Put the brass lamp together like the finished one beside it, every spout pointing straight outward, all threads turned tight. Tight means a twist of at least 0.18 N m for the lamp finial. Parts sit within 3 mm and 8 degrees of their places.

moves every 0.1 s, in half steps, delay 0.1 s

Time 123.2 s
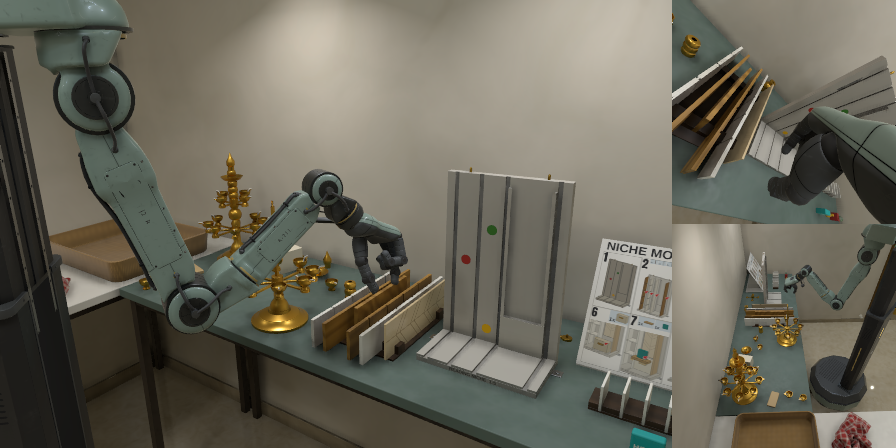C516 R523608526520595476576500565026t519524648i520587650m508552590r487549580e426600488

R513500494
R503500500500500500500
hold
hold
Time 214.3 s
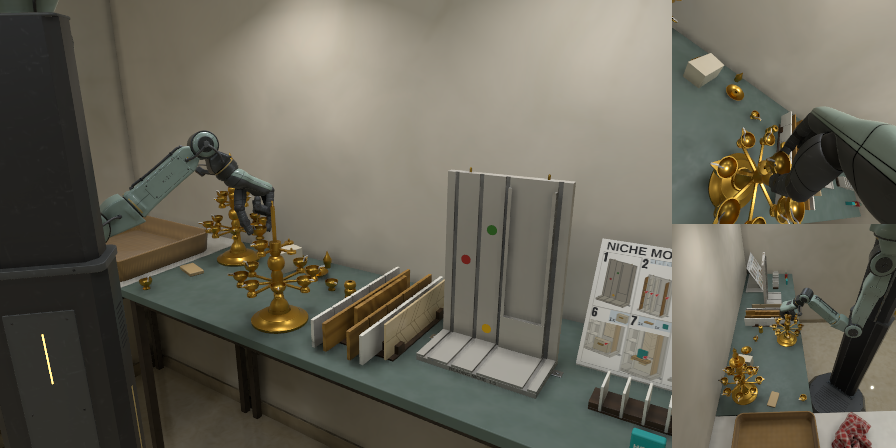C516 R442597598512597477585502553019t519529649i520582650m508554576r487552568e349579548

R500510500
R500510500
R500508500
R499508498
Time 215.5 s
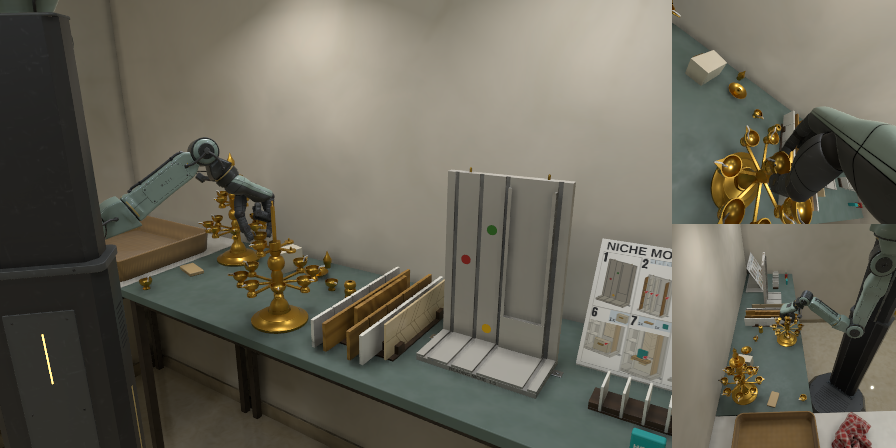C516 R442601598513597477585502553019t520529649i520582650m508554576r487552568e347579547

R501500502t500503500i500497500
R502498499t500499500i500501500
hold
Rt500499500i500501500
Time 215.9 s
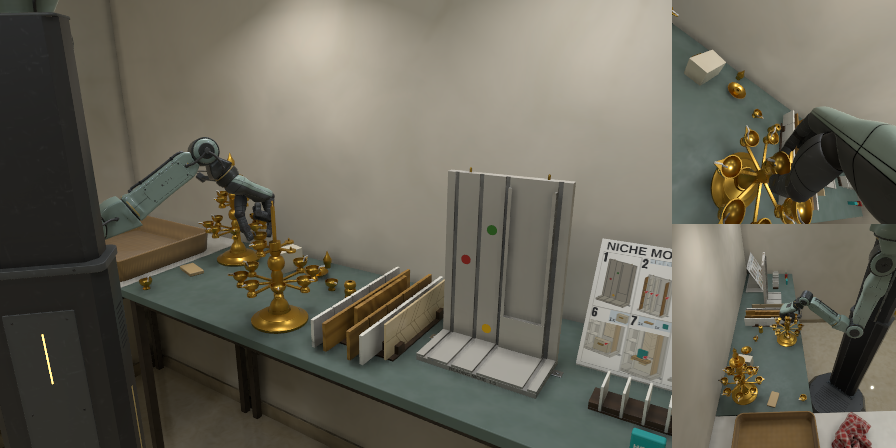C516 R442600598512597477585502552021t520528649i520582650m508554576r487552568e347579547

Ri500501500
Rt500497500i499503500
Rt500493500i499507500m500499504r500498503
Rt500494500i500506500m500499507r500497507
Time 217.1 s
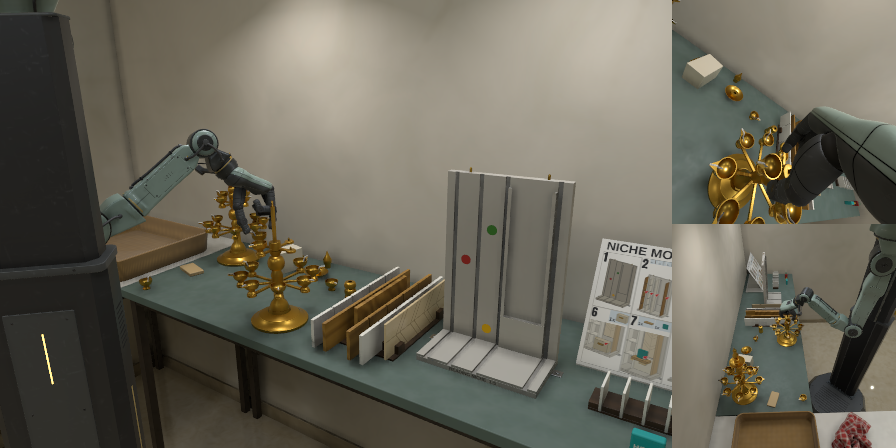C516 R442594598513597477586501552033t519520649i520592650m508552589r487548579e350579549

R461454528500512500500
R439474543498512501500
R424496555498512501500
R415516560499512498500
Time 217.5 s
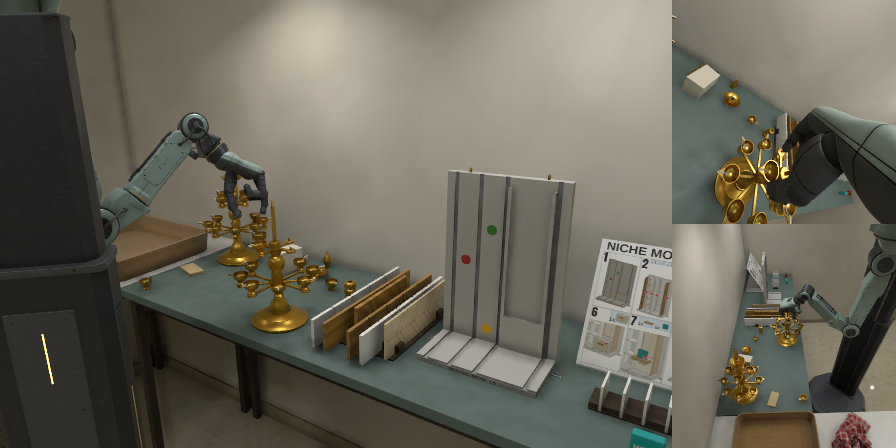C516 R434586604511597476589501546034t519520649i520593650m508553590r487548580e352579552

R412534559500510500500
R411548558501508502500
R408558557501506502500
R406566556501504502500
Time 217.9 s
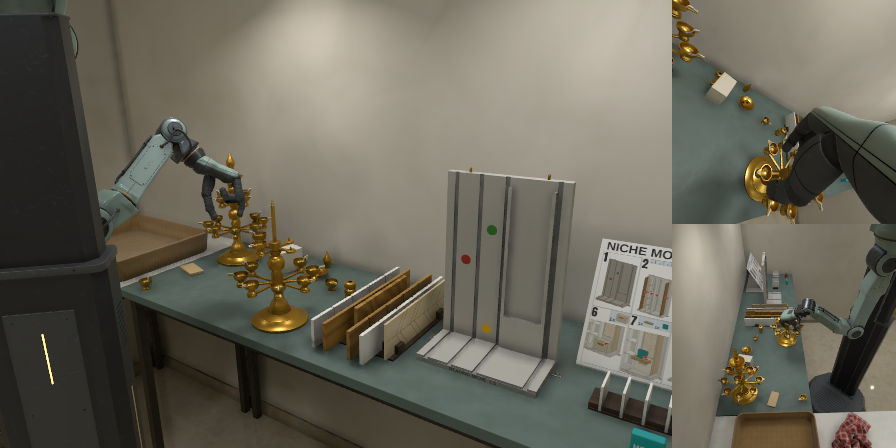C516 R415592618510596475592500539034t519520649i520593650m508553590r487548580e347579551

R404568553501504502500
R404570550500504503500
R406570549500504503500
R405570547501504502500
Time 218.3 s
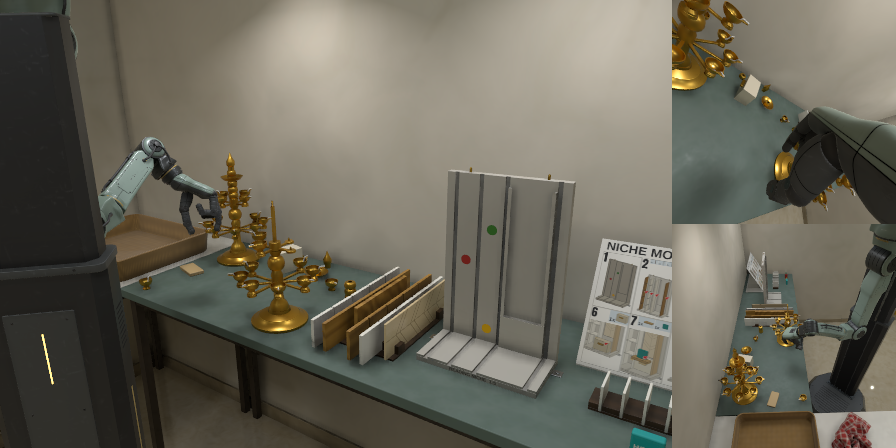C516 R394607629510596474594500535034t519520649i520593650m508553590r487548580e345579550

R403570545501504502500
R402572544
R400570541502502503500
R398568539502504503500
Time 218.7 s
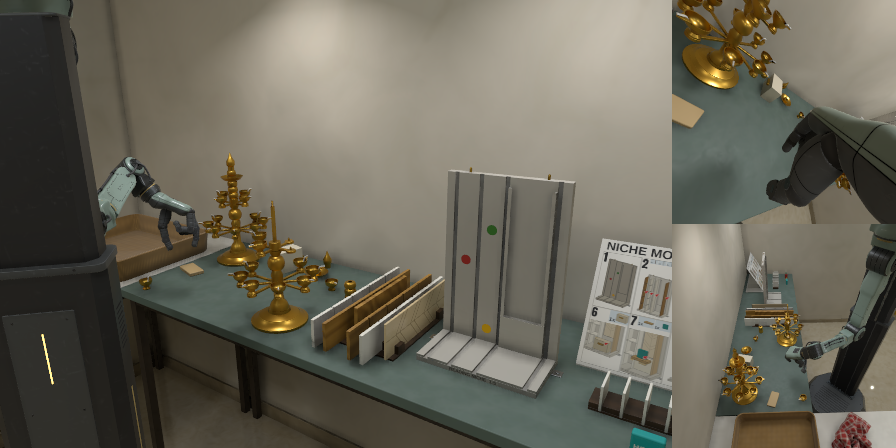C516 R373622640510596474595499533034t519520649i520593650m508553590r487548580e343579556

R397566538501504504500
R402562534501504504500
R410554528500504503500
R428542521
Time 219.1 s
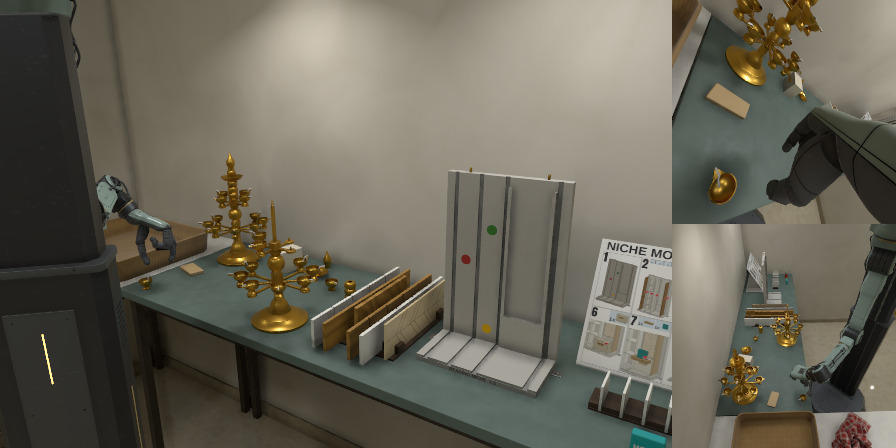C516 R350636648509596475595499530034t519520649i520593650m508553590r487548580e339577566

R450528514502502503500
R471516508502502503500
hold
hold
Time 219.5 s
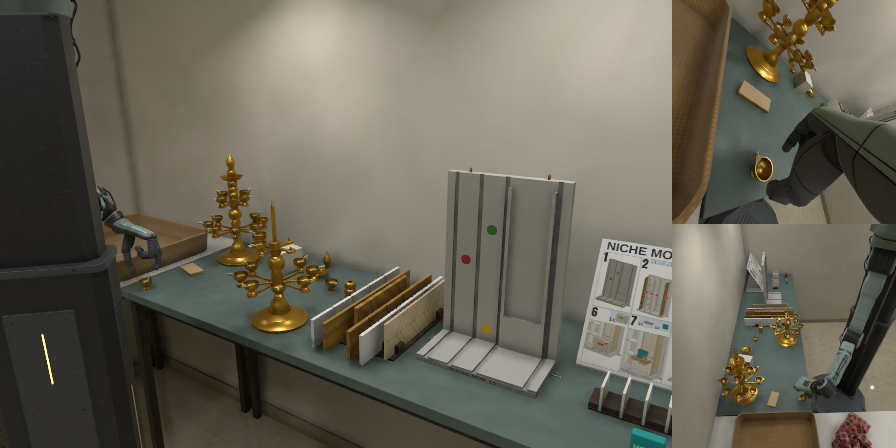C516 R338643651508597475596499528034t519520649i520593650m508553590r487548580e334575573

hold
R500512500
R500524500
R500532500
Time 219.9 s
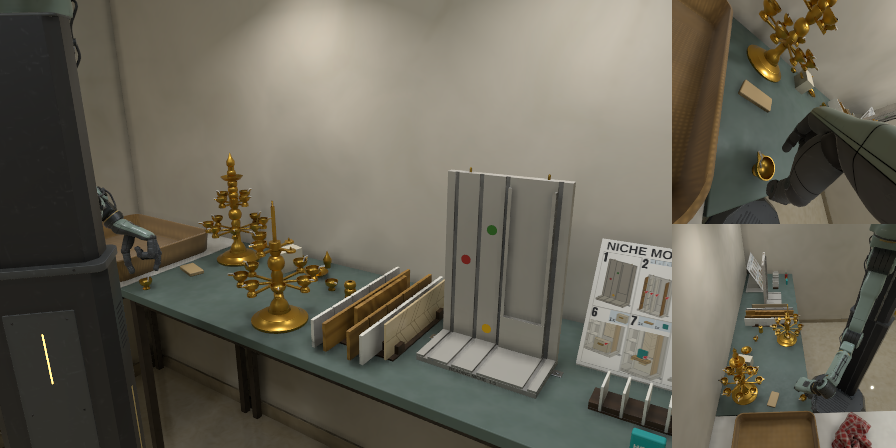C516 R338645651507597475596500528034t519520649i520593650m508553590r487548580e334575573

R500536500t500502500i500498500
R500532500t500504499i500496499m500500499r500500499
R500526500t500502500i500498500m499500500r500501500
R500516500t500504500i500496500m499500500
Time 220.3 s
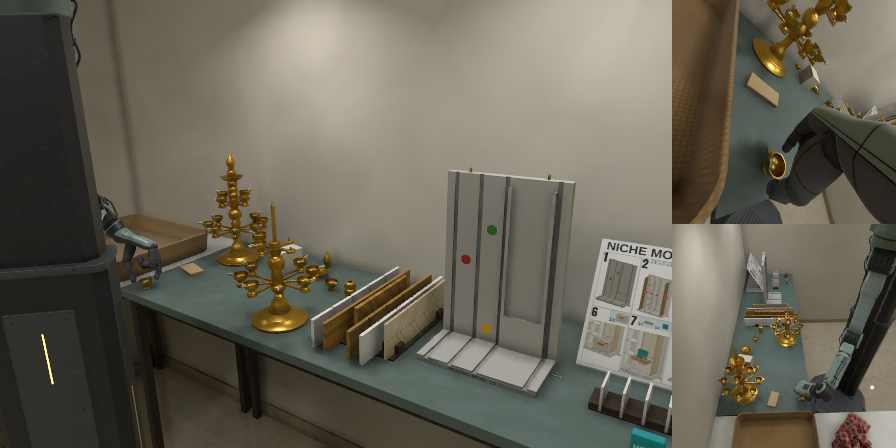C516 R338652651507597475596500528032t519521649i520591650m508553590r487548580e333574574

R500506500t500506500i500494500m500500501r500500501
Rt500509500i500490500
Rt500511500i501489500
Rt500510500i501488500
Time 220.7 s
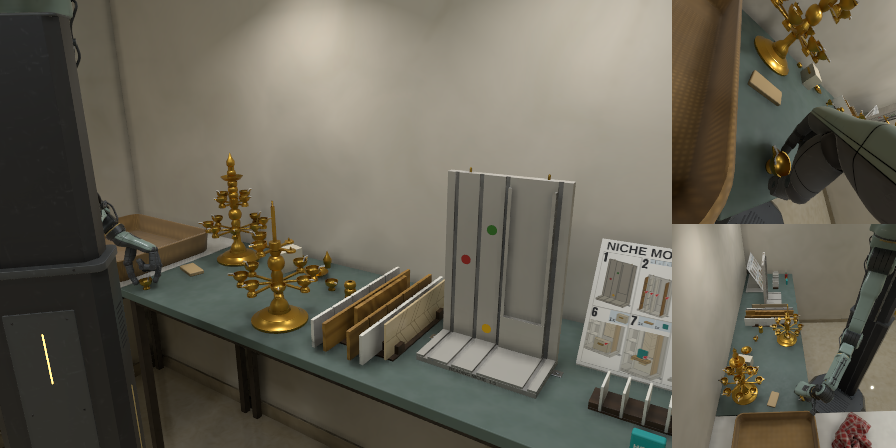C516 R338654652507597475596500528022t520527648i520585650m508552590r487549580e333574575

Rt500500499i500498499m500500499r500500499
Rt501504498i501494498m500500497r500500497
Rt501509497i501491497m500499496r500500496
Rm500500496
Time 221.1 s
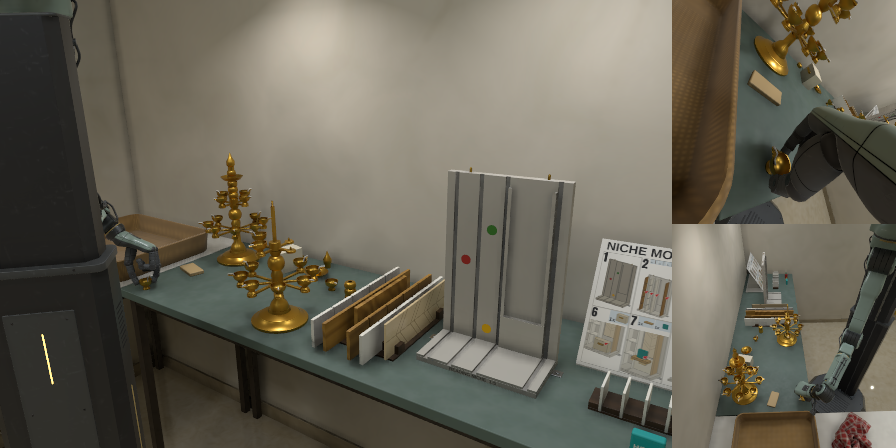C516 R338654651507597475596500528020t519528649i520582650m508553589r487548579e333574575

R500500500t501511498i501490498m500500496r500500496
R500498500m500500496
R500482500m500500496r500500497
R503464500m500500496r500501497
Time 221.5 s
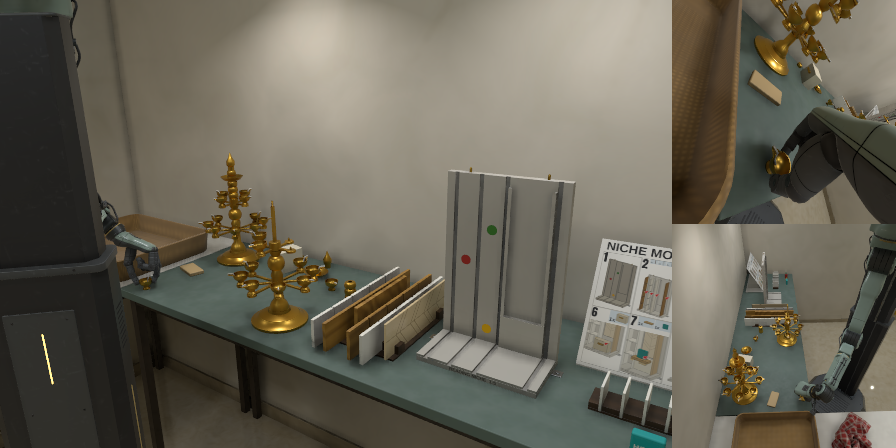C516 R338654652507597475596500528019t520529648i520582650m508552584r487548574e333574575

R518446496500502500500
R539434495m500500496r500501497
R571432493497506500500
R599434490497510500500m500501497r500501497
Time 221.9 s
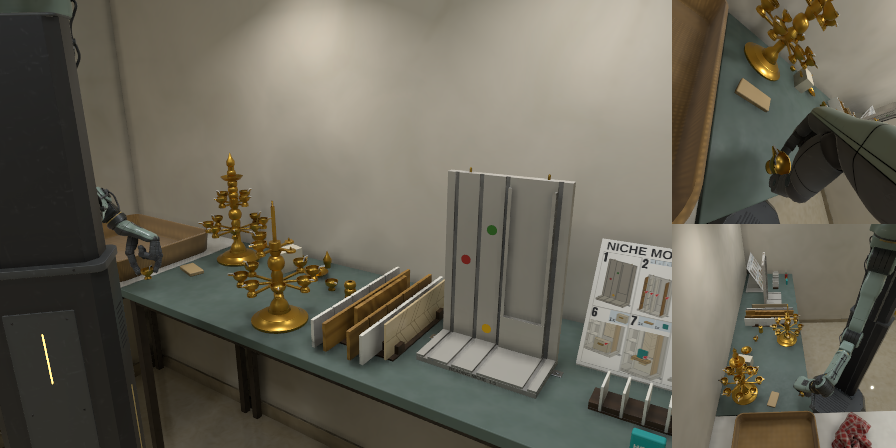C516 R344641651507597475596500527019t520529648i520582650m508552579r487550571e337576570

R613438492500512500500
R618442491499512498500
R619444493500514497500m500501499r500501499
R621448492502514499500
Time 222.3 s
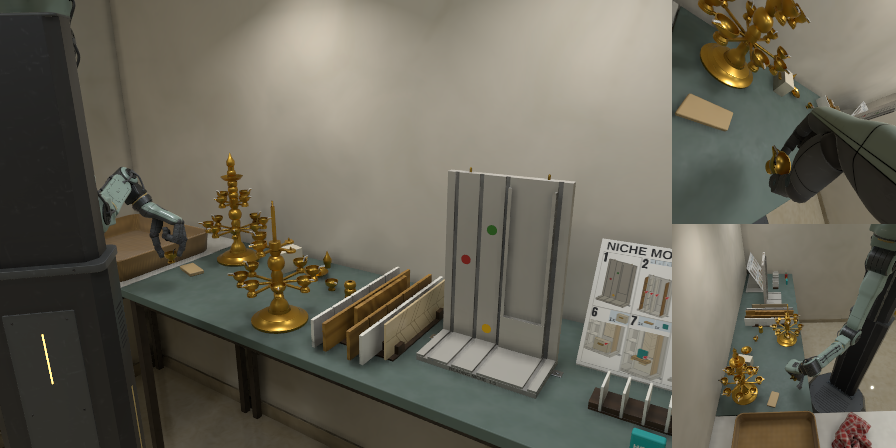C516 R365629649504597474598501519019t520529648i520582650m508553577r487550568e342576568

R621448489502514499500
R623448488500516497500
R623448485502516496500
R622450480503514498500
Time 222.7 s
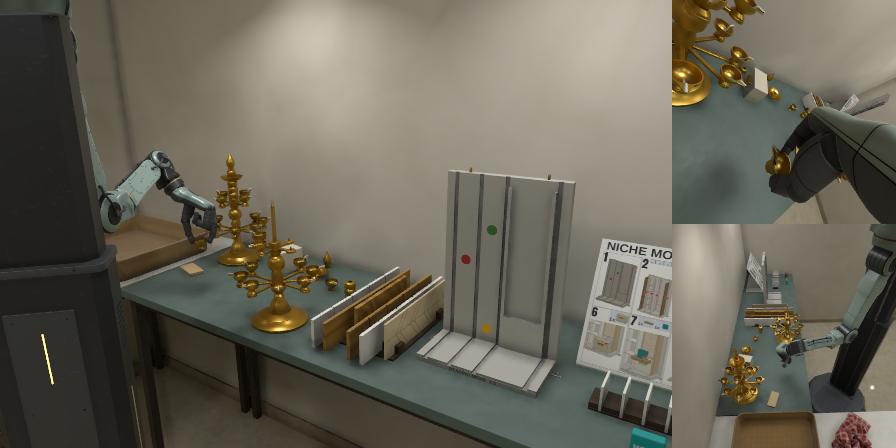C516 R392618646500597475600501508019t520529648i520582650m508554576r487551568e348576570

R619452473502516499500
R619452467500516497500
R617456458502516496500
R616460450500516497500
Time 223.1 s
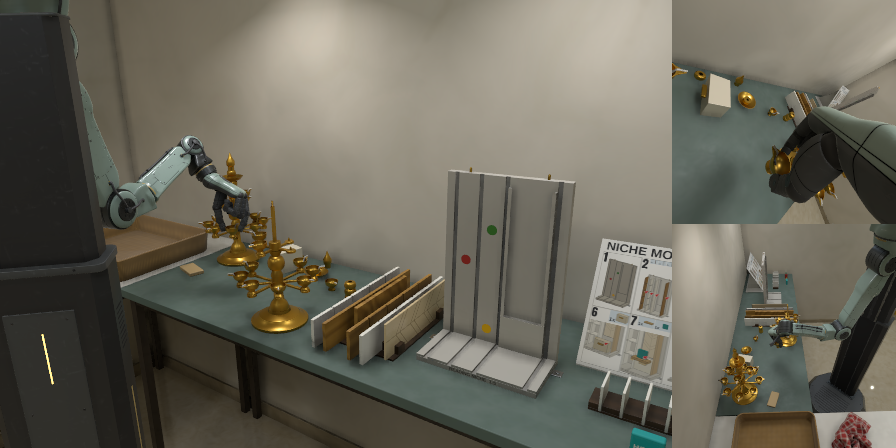C516 R418607640498597477600501496019t520529648i520582650m508554576r487551568e356574574

R613462439500514497500
R606466431500514497500
R599472419499512498500
R593478411496512498500
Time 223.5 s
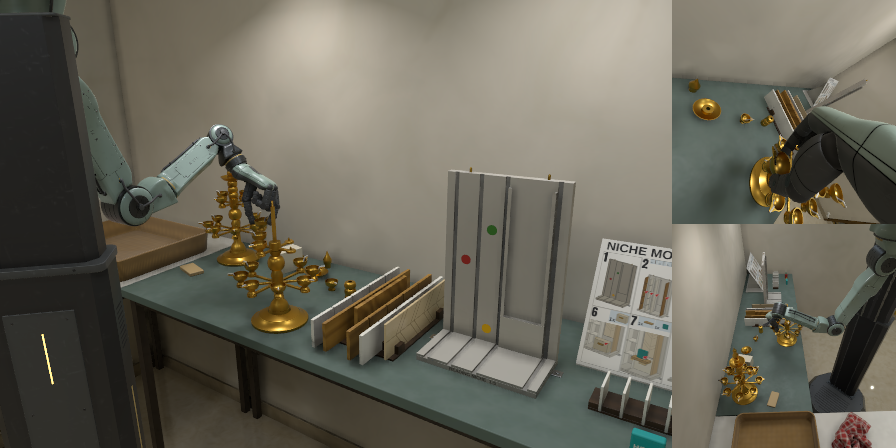C516 R442599626495597478599501484019t520529648i520582650m508554576r487551568e366572575

R579486413496510498500
R562492418496508498500
R542498437
R525502457497502500500
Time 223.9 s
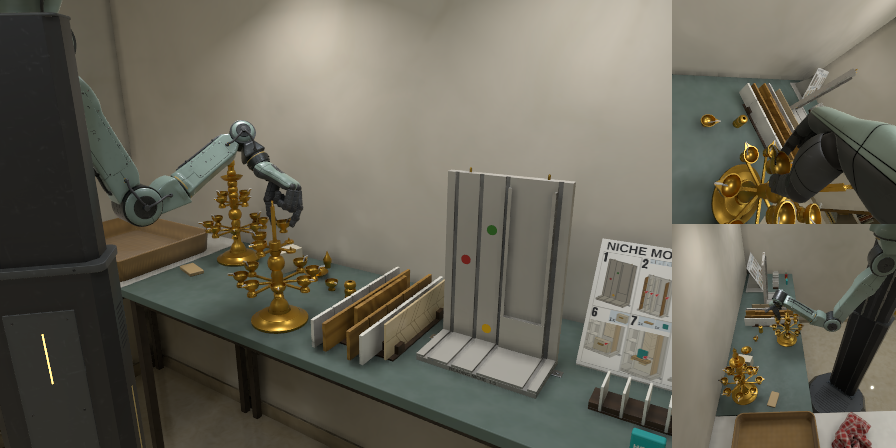C516 R459595607493597476597501477019t520529648i520582650m508554576r487551568e373571571

R512502480
hold
R500500500499500498500
hold
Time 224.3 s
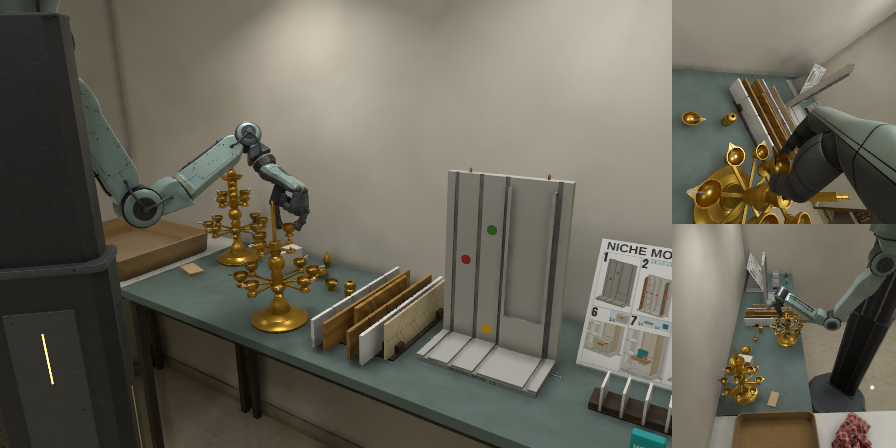C516 R463596601493597476597501476019t520529648i520582650m508554576r487551568e374572569

hold
R498504501500498497500
R498508501
R497510500499498498500
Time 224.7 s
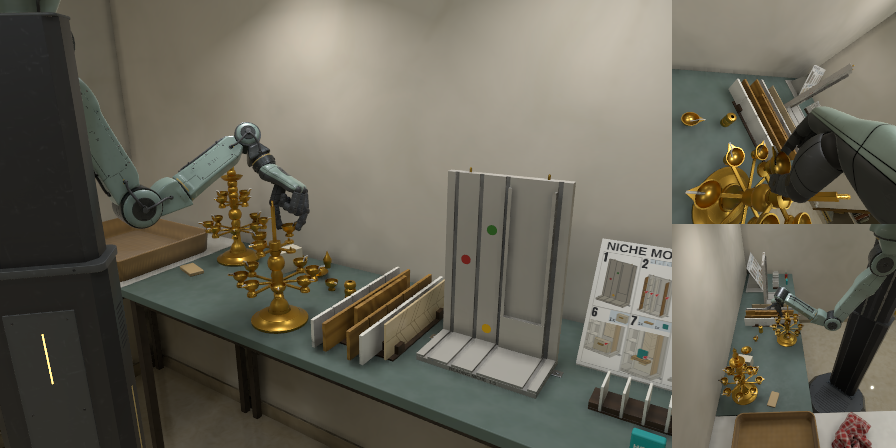C516 R462596601494597475597500476019t520529648i520582650m508554576r487551568e373572569

R498510501499498498500
R500512500
R500510500
R500510500
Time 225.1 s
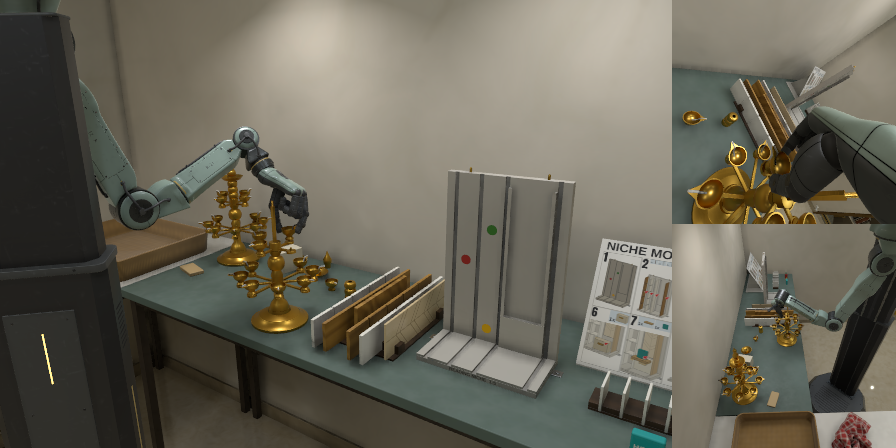C516 R462598601496597475597499478019t520529648i520582650m508554576r487551568e372573568

R500510500
hold
hold
hold
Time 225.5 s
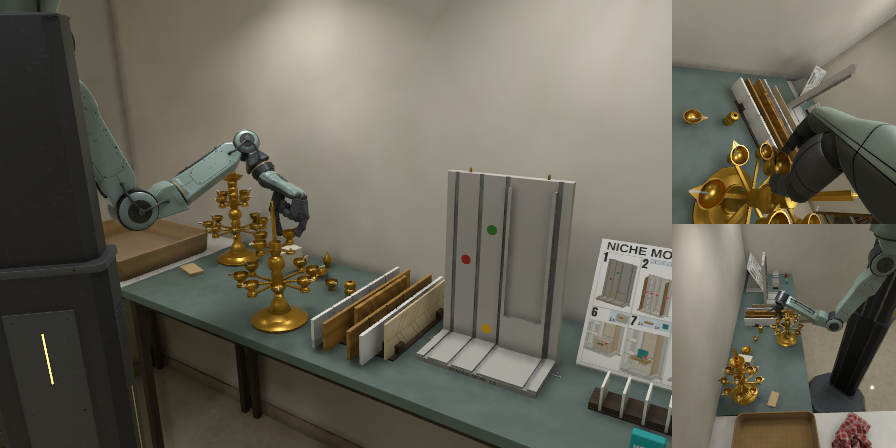C516 R462600601496597475597499478019t520529648i520582650m508554576r487551568e371573567

hold
Rt501505499i501495499
R500498500t500501500i500499500
Rt500499500i500501500
hold
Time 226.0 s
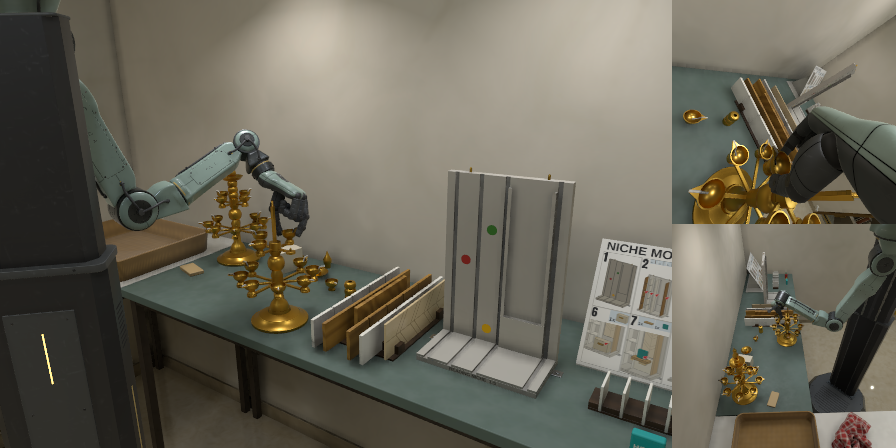C516 R462600601496597475597499478020t520529648i520582650m508554576r487551568e371573567

Rt500499500i500501500
Rt500499500i500501500
Rt500495500i499505500m500500501r500500501
Rt500494500i499507500m500499506r500498506
Ri500505500m500498509r500499506
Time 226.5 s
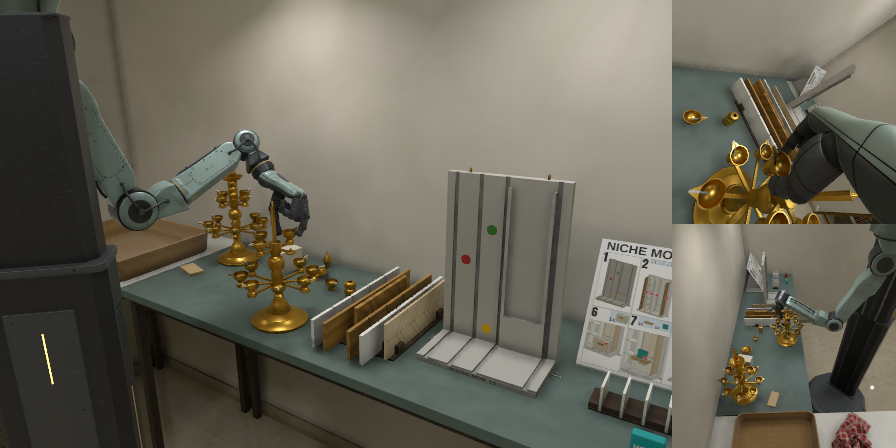C516 R462600601496597475597499478026t519525648i519586650m508554576r487551568e371573567

Rt500498500m500498509r500499506
R500496500m500500507r500499506
R499482498t500498500i500502499m500500505r500499505
R500464500r500499504
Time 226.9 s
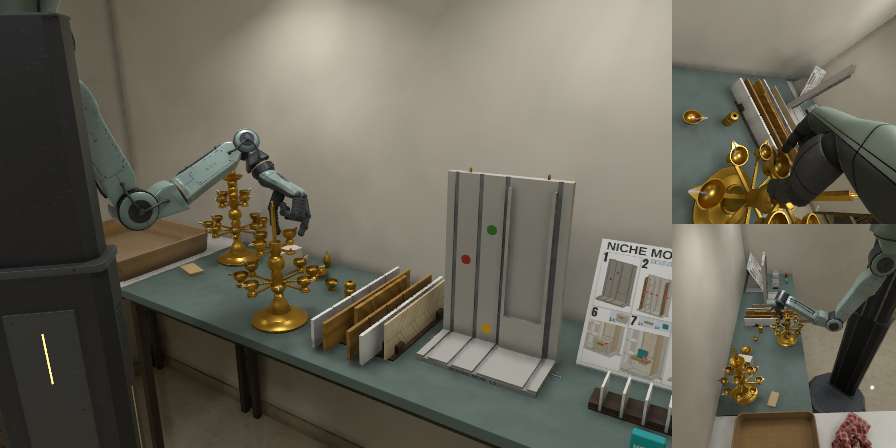C516 R462599601496597475597499478030t519522648i520590650m508552587r487549577e371573567

R500454503i500502500
R497448510500498500500
R491444530501492502500r500500501
R483444559503488500500
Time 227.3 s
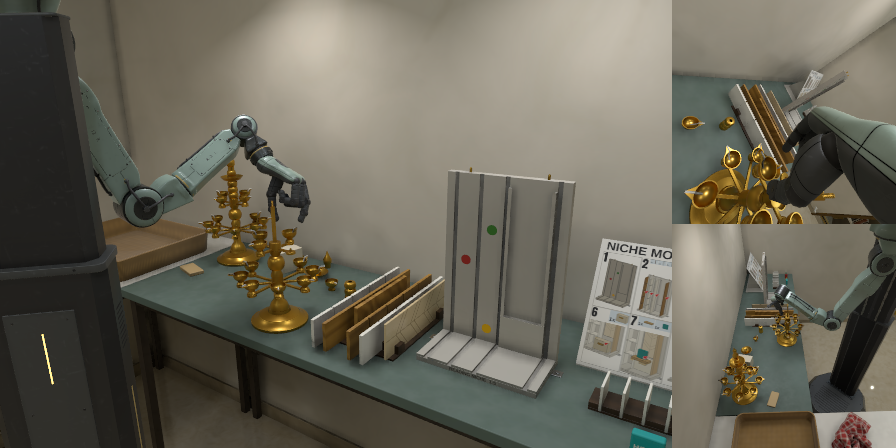C516 R462589603496597475598498479033t519520648i520592650m508552589r487549579e374571570

R472456591504486502500m500500501
R461472612504486502500
R459488613504486502500
R464500600504488502500
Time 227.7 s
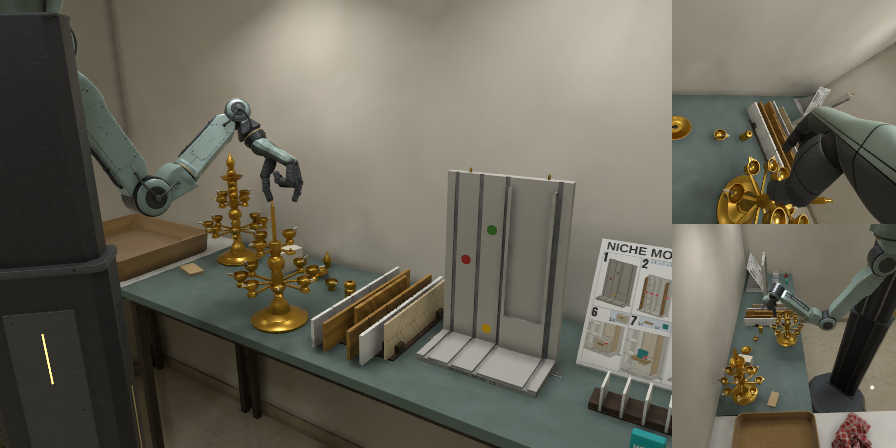C516 R454580627498597477600500491033t519520648i520592650m508552590r487549580e376567582

R471504573
R482504548503498500500
R492502522
hold
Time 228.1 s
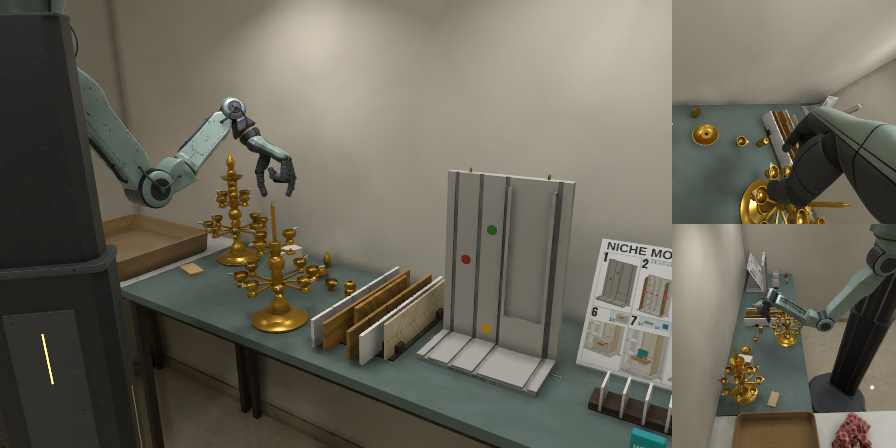C516 R450581639499598478600500494033t519520648i520592650m508552590r487549580e375565587

hold
hold
B500500498
B500500493
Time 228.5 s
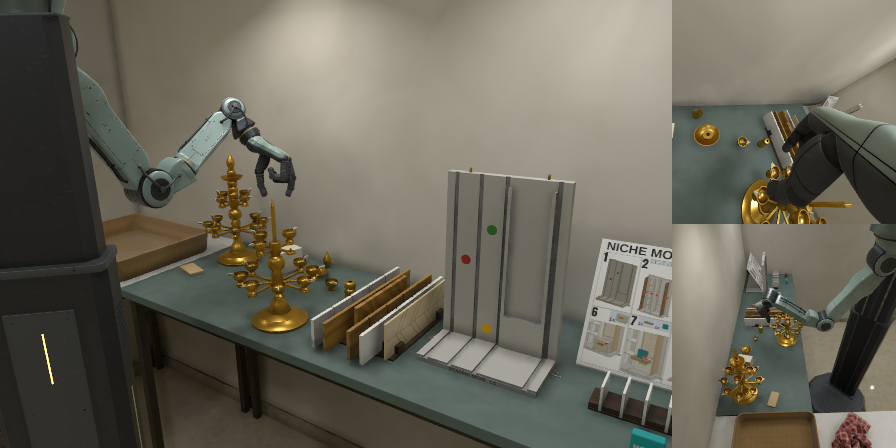C516 R450581639499598479600500494033t519520648i520592650m508552590r487549580e375565587

B500500484
B500500475
B500500468
R502500499 B500500461
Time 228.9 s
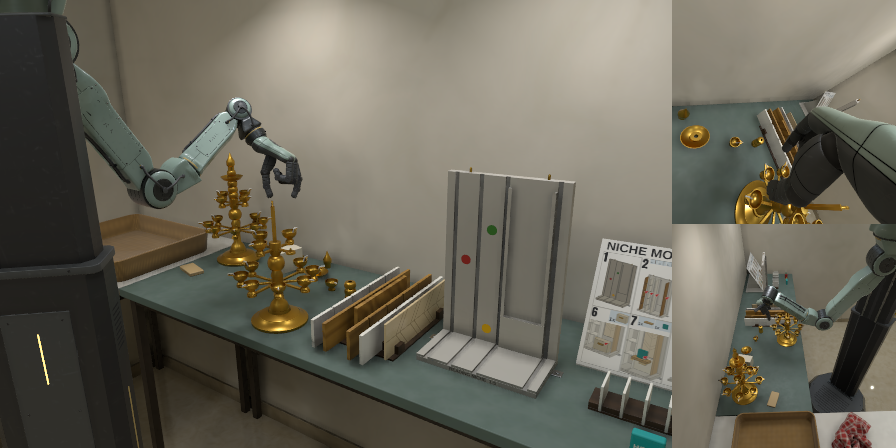C516 R456581633497598479599500488033t519520648i520592650m508552590r487549580e378565586

R502498499 B500500455
B500500449
R502500499 B500500444
B500500440
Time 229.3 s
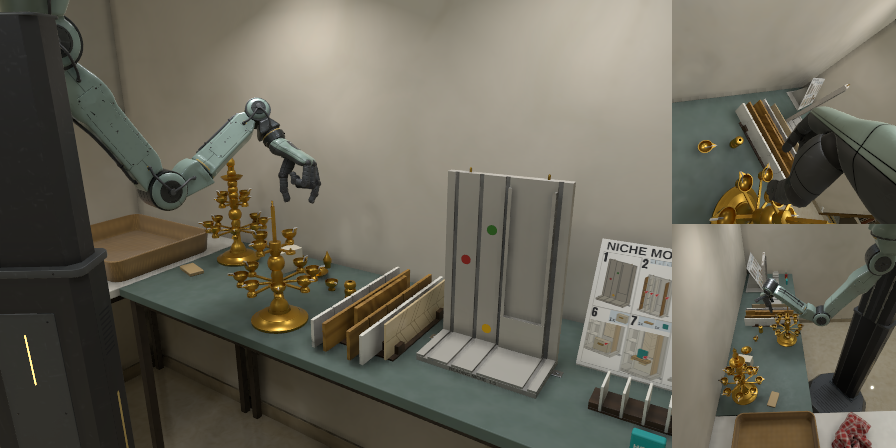C516 R471581616494598480597500474033t519520648i520592650m508552590r487549580e386564581

B500500438
B500500436
B500500434
B500500434
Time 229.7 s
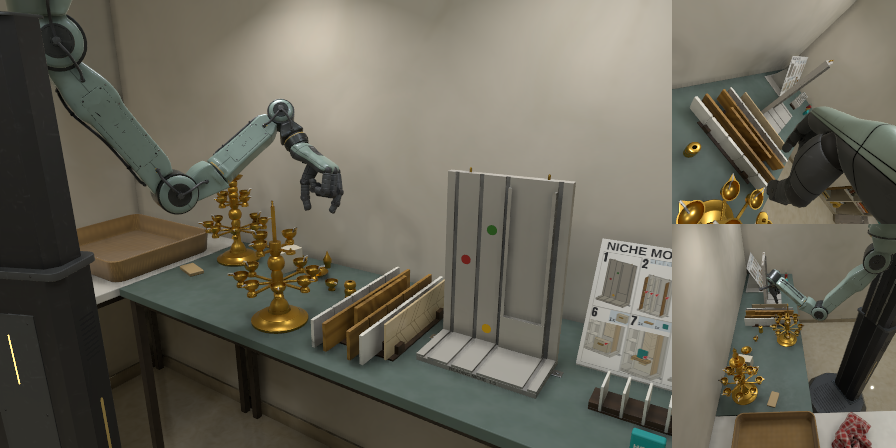C516 R486581590490598481590500456033t519520648i520592650m508552590r487549580e396564573

B500500436
B500500438
B500500441
B500500445
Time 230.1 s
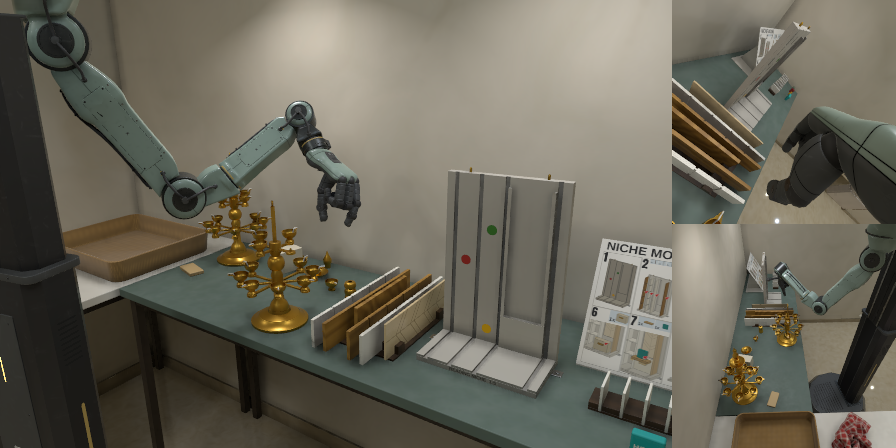C516 R496581561487598484579500439033t519520648i520592650m508552590r487549580e404564562

B500500451
B500500457
B500500463
R498500501 B500500470
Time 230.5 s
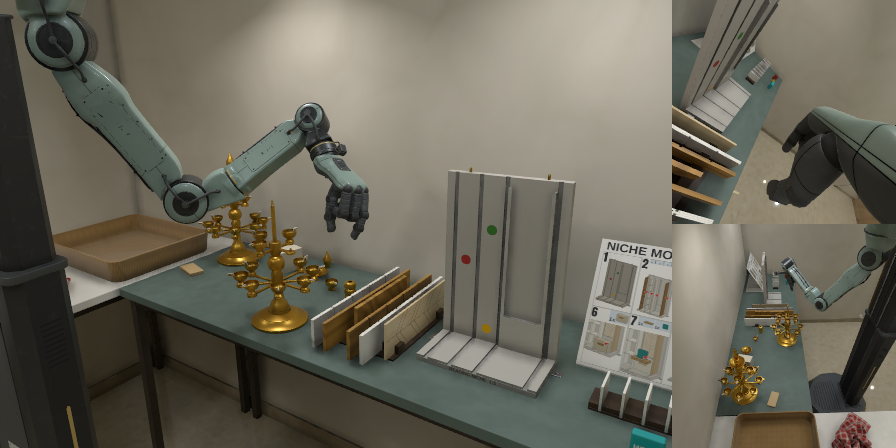C516 R500581539485598486570500428033t519520648i520592650m508552590r487549580e409564553

B500500478
R500500503 B500500486
R498498504
R500498503 B508500499
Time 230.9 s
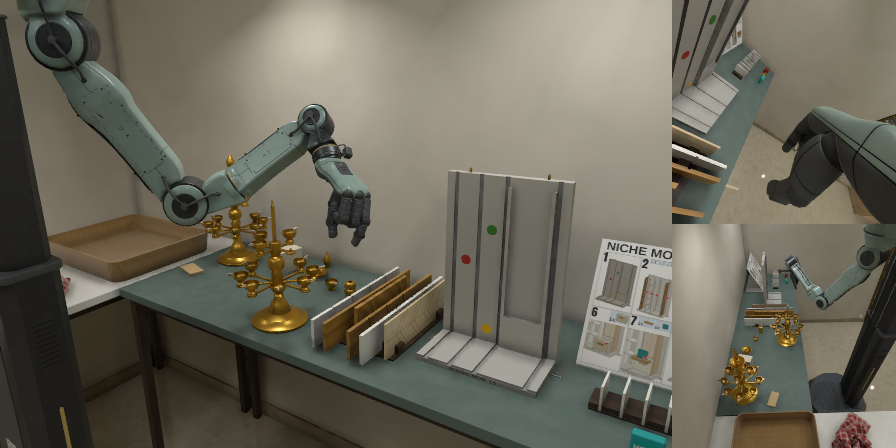C516 R500581530484598487565500424033t519520648i520592650m508552590r487549580e411565548

B521500501
B533500501
B537500500
B532500500
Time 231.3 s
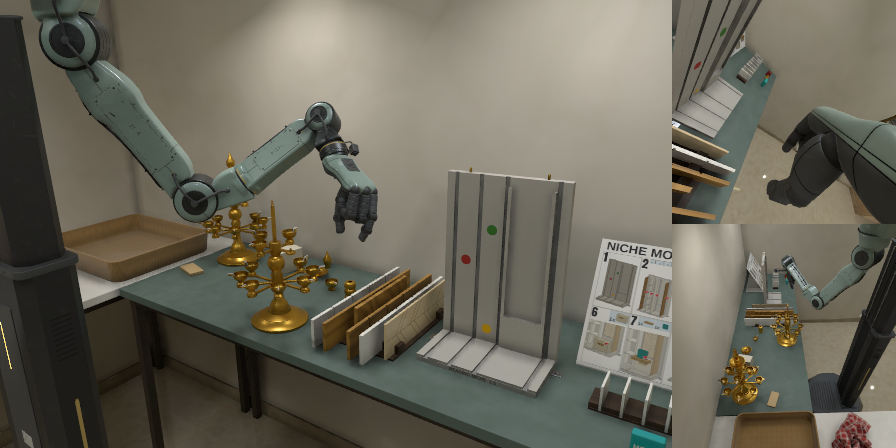C516 R506581538484598487565500424033t519520648i520592650m508552590r487549580e416564555

B520500500
hold
hold
hold
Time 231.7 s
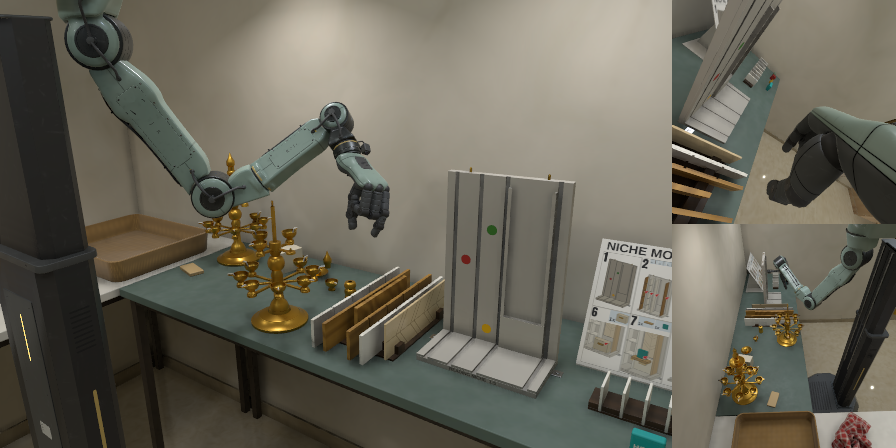C516 R511581545484598486565500424033t519520648i520592650m508552590r487549580e422564563

hold
hold
hold
hold
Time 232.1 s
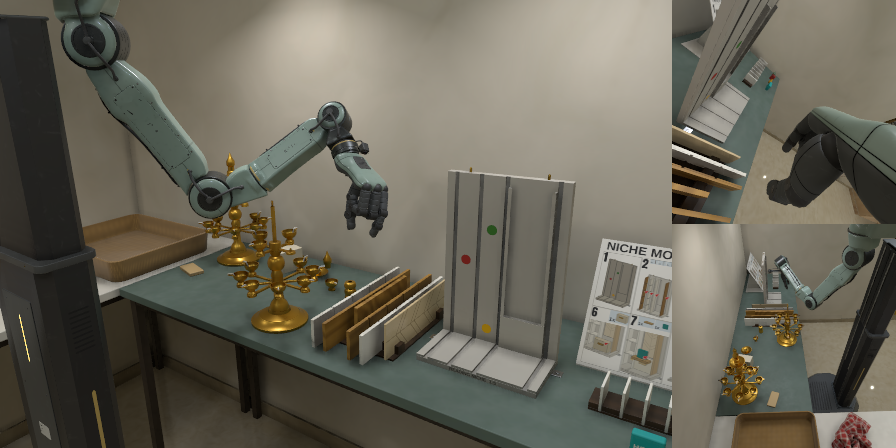C516 R511581545484598486565500424033t519520648i520592650m508552590r487549580e421564562

hold
hold
hold
R498506520500496500500
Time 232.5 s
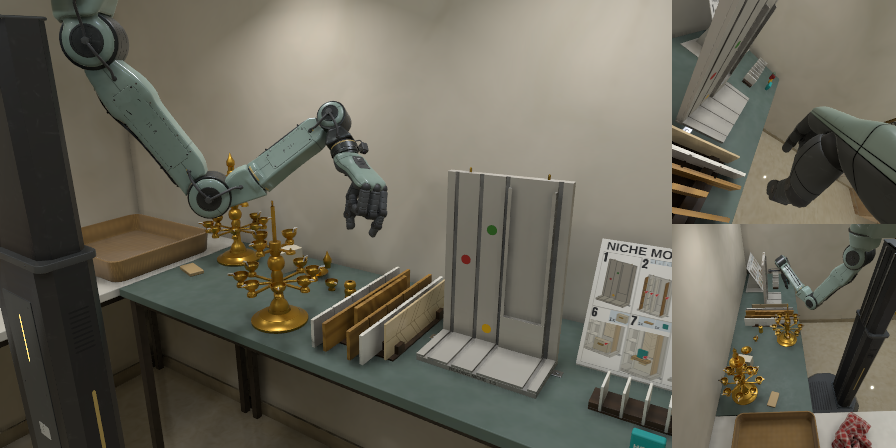C516 R510581544484598487565500424033t519520648i520592650m508552590r487549580e421564562

R488510537502492499500
R474514561502488499500
R463522582503482498500
R458530602503478498500
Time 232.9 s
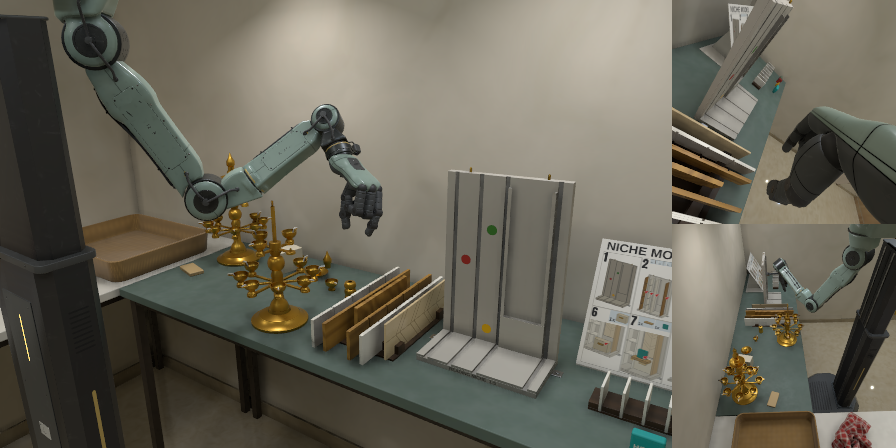C516 R507583554486598486571500429033t519520648i520592650m508552590r487549580e418566565

R457536613502474499500
R459544616502470499500
R464554612503470500500
R470562608504472499500
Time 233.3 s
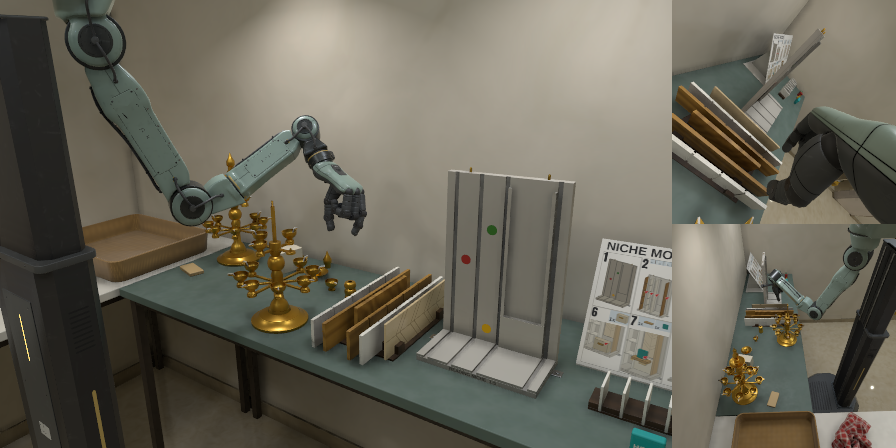C516 R498592579490598485584500445033t519520648i520592650m508552590r487549580e406571570

R475570604506472498500
R478576601509472498500
R481582599509474498500
R484584596510474497500
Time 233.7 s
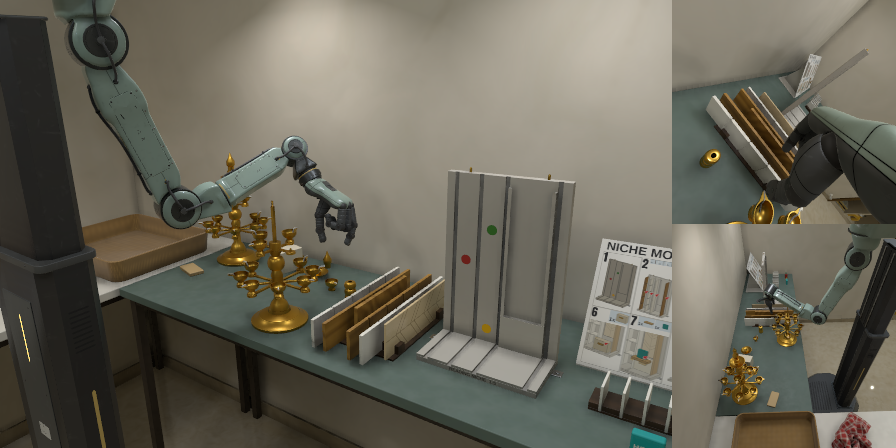C516 R493610605495599487594500466033t519520648i520592650m508552590r487549580e396574573

R486588592510476497500
R488590591513478497500
R488590588513478497500
R489586580513480497500
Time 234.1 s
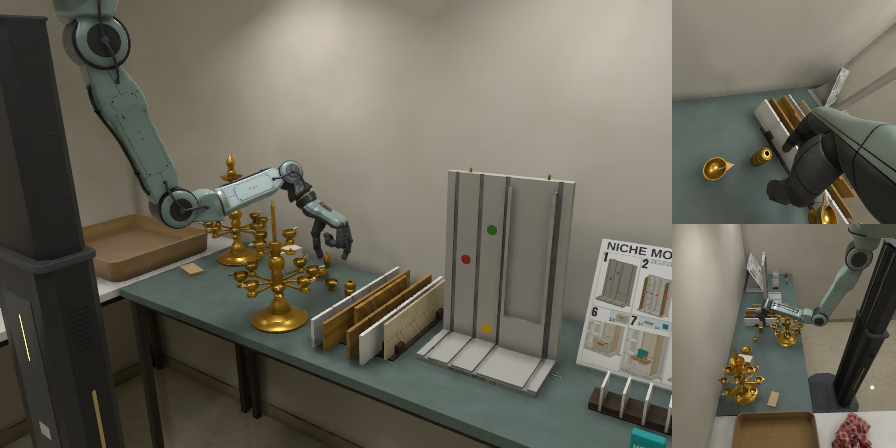C516 R490630625498600493599500483033t519520648i520592650m508552590r487549580e394574575

R492576567512482499500
R494556548509488498500
R496536531507492499500
R500518513
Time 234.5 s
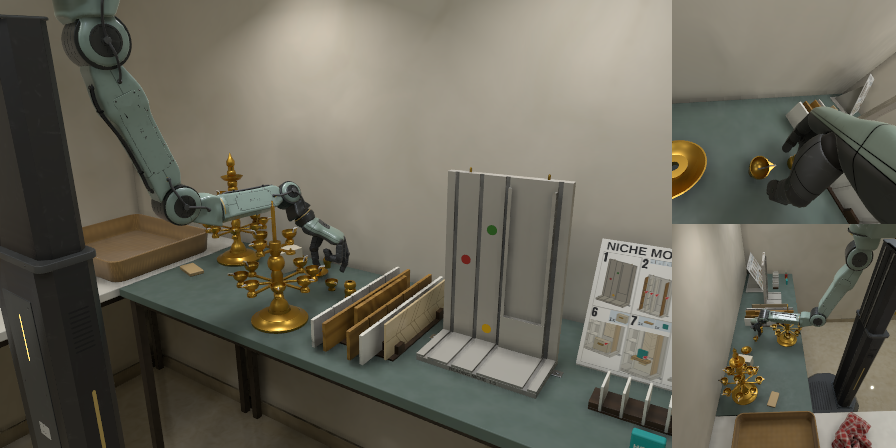C516 R489642636500600498600500493033t519520648i520592650m508552590r487549580e395573578

hold
hold
R500500500
R501502502
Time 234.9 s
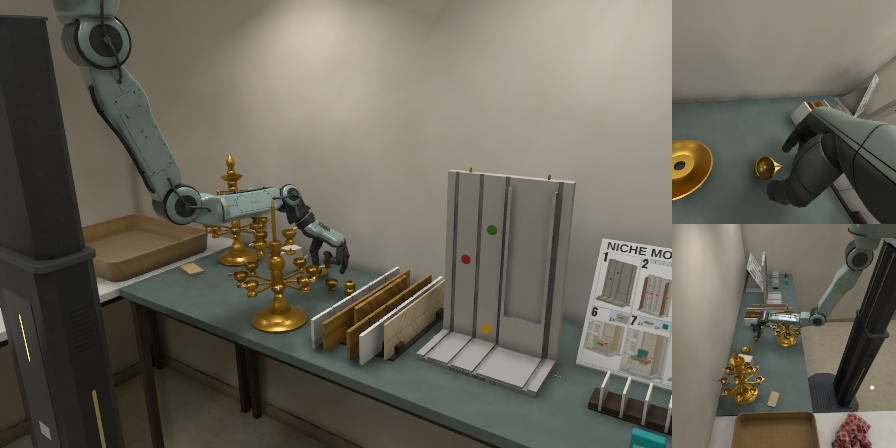C516 R489644637499600500600501494033t519520648i520592650m508552590r487549580e395573578

R501510504
R501522504
R501532507502498499500
R500536510t501501500i500498500
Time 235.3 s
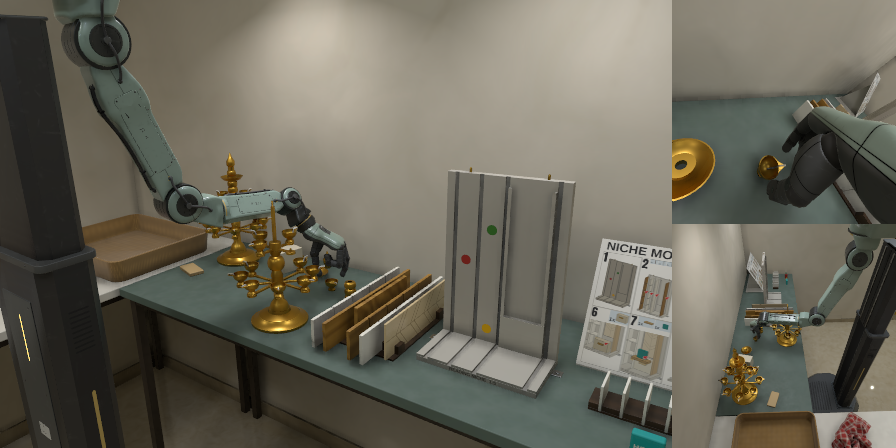C516 R489647638499600500600501494033t519520648i520592650m508552590r487549580e396573579

R499532508500498500500t500503500i500496500m500500499r500500499
R501524507t500501500i500499500m500501500r500499500
R500516503t500504500i500497500r500499500
Rt500506500i500494500r500500501
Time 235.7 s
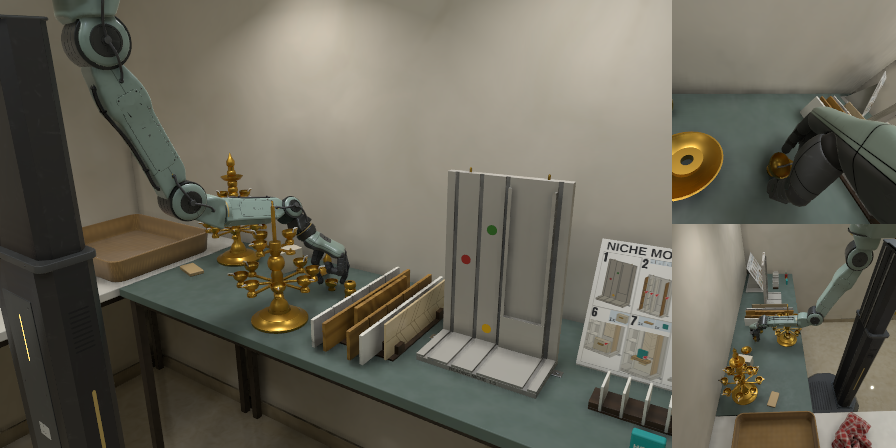C516 R489654640500600500600500495030t519522648i520590650m508552589r487548580e398572581

R500500500t500510500i500490500
Rt500511500i501489500r500501500
Rt500510500i501489500
Rt500500499i500497499r500500499
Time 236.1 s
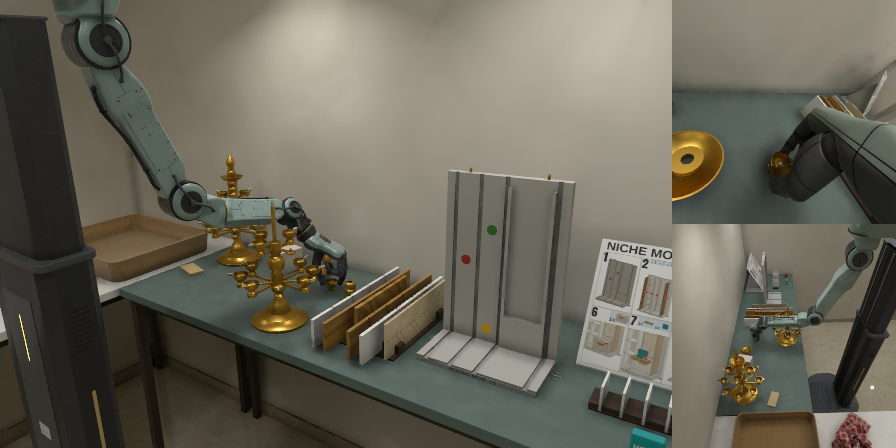C516 R489654640500600500600500495020t519529649i520583651m508553590r487549580e398572581

Rt501504499i501493498m500500497r500500497
R500502500t501509498i502490497m500499496r500500496
Rt501510498i501491498
Rt500512498i501489498m500500496r500500497
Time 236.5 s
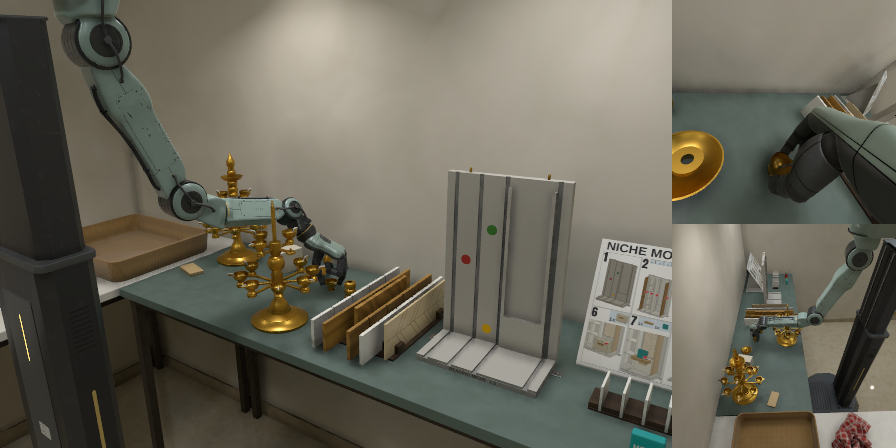C516 R489654640500600500600500495020t520528649i520581650m508553587r487549577e398572581

R500498500t501512498m500500496r500500497
R500484500m500500496r500500497
R500466500m500500496r500500497
R501444494m500500496r500501497
